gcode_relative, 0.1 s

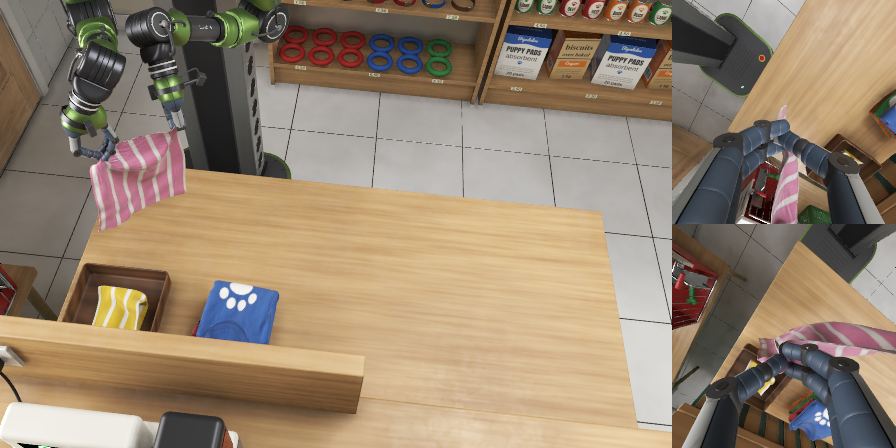R 506 -43 287, 0 0 -100, -70 72 0, 0, tips 0 -5 142, 12 7 144, -12 7 144. L 390 101 288, 0 0 -100, 83 56 0, 0, tips 0 2 141, 12 -3 144, -12 -5 144. Base. Camera 1303 588 1356, -55 -6 -83, -17 99 4

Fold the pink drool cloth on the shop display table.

T1 G91 G1 X-1.8 Y-0.1 Z-1.0
T2 G91 G1 X-1.4 Y0.2 Z-0.5
